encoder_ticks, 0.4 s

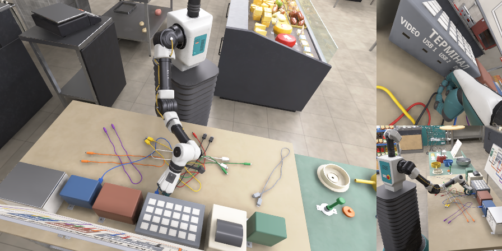R joints 33 22 63 -16 -78 51, 524 -518 0, -15 -8 -98, 47 -88 0, 0, tips 17 38 107, 19 52 109, 6 44 64, -10 41 57, -21 40 52. Torso joints 328. Base. Camera 844 -731 910, -48 45 -75, 62 78 7
2420,2295,2765,1863,1155,2627,0,17,38,107,19,52,109,6,44,64,-10,41,57,-21,40,52,328,0,0,2048

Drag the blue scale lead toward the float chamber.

2449,2307,2810,1855,1079,2608,0,18,46,103,21,44,104,6,45,63,-10,43,56,-21,41,51,328,0,0,2048
